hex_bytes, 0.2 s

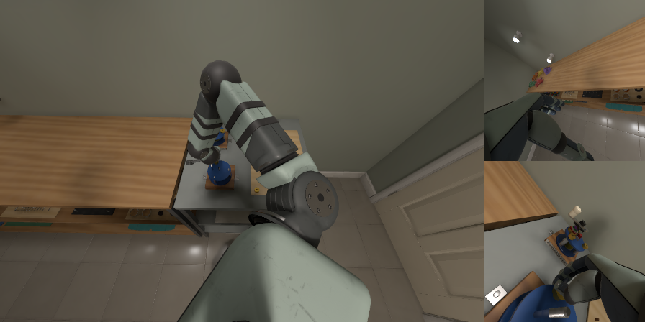R -132 642 448, -1 100 1, -1 -1 100, 0, tips 20 39 100, 19 46 104, 6 51 104, -9 36 47. L -530 312 -31, 0 100 0, 81 0 -59, 81, tips 13 10 103, 18 -89 104, 3 -89 105, -11 -90 102. Base. Head -54 55. Camera 734, 0 82 57, 100 0 0

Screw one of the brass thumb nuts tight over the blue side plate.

7FC7FE7FE800800800FFF7F77AD82A80C82080F80081C81A8008008008018057FE800800800000800800800800800800800800800800800800800800800800800
